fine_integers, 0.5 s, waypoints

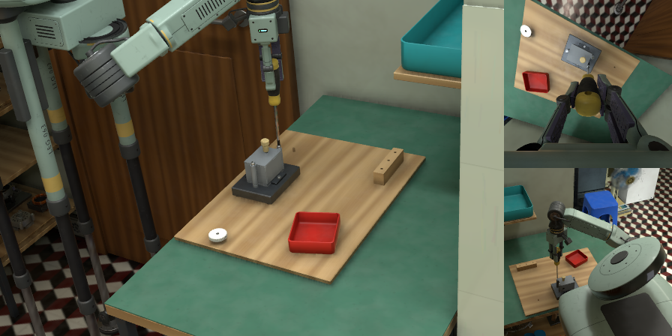R 645 38 261, 0 0 -100, -42 91 0, 31. Base. Camera 1503 -1284 1008, -49 70 -52, 85 52 -11
64487,3846,26073,6808,-30666,37,3077,0,0,0

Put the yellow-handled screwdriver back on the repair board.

64557,4039,28583,5708,-30943,-34,0,-1,-17,0
